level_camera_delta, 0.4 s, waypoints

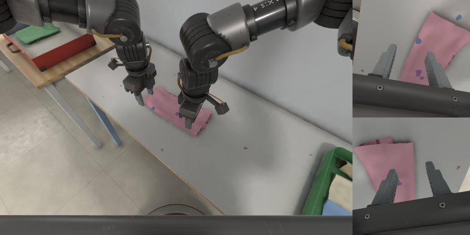R 52 469 322, 1 100 5, -43 5 -90, 48. L -112 469 419, 3 100 4, 50 -5 87, 49. Base. Head 0 55. Camera 567, 0 82 57, 100 0 0

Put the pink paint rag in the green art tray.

R494543519500519498500 L503543540501521500499 B500500500
